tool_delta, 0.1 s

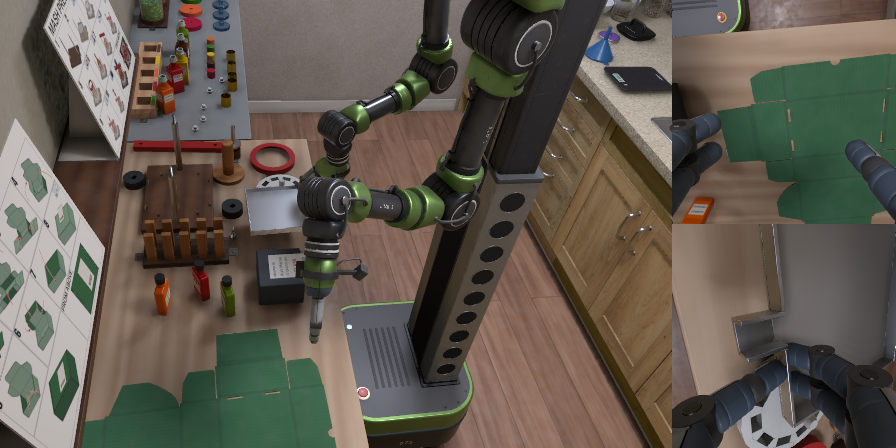R 16 1078 1215, -54 84 -9, -82 -54 -19, 0, tips 0 -6 143, 12 8 147, -12 8 147. L 41 898 688, 0 100 0, -1 0 -100, 90, tips 0 54 145, 12 -53 147, -12 -53 147. Base. Camera 1170, 6 69 72, 100 -9 0

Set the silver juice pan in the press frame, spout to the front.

R474541474499500501500t500525485i500475485m500472483 L500500500500500500499t500500500i500500499m500500499 B500500500
